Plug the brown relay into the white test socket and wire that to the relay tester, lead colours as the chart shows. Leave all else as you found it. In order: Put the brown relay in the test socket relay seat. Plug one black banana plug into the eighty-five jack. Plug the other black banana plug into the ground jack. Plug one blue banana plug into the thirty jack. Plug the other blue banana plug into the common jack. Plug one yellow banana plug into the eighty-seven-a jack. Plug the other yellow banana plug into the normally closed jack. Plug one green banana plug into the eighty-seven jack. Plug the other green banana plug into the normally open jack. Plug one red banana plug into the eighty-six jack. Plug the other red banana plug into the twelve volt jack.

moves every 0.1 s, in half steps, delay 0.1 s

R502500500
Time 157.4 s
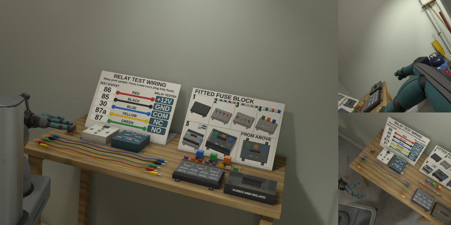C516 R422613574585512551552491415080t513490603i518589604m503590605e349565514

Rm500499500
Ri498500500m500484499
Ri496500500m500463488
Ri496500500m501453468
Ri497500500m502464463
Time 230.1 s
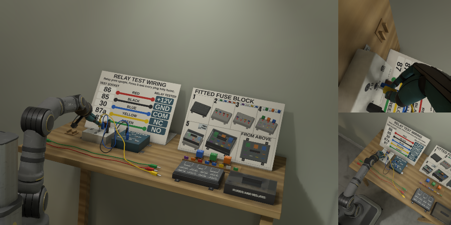C516 R437643665568564536455498589000t513531604i513549605m505537554e406607548

R502508500
hold
hold
hold
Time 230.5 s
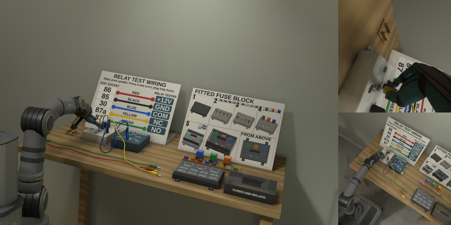C516 R437644665568563536455498589000t512531604i513549605m505537554e406607549

R502512500
R502520500
R502530500
R502530500
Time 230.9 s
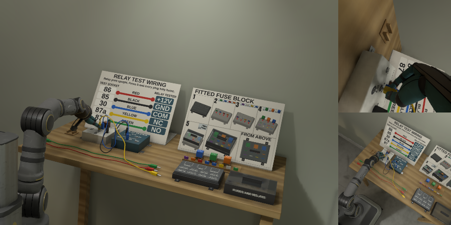C516 R437646665568563536454498589000t512531604i513549605m505537554e406607549

R502526500t506524489i505477489m500501499
hold
hold
hold
R503512503t504513496i502488496
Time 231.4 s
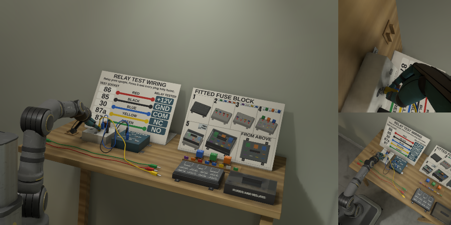C516 R436648665568563537454497589000t511531604i513549605m505538553e406607549

R503508503t500499500i500499500
R503506503i500501500
R502500500t501499500i500501500
R487482493t501499500i500502500
R471462482500502500500t501498500i500503500
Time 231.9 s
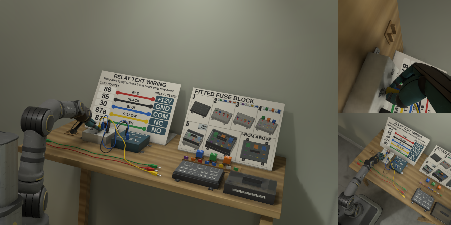C516 R437648665568564536455498589003t510529604i513551605m505538553e406607549

R466430471500506500500t501492500i500507500m500500502
R473404460500512502500t502492500i500505500m500498504
R495386447500520502500t501494500m500499507
R519388435499526504500t501498500i500501500m500499506
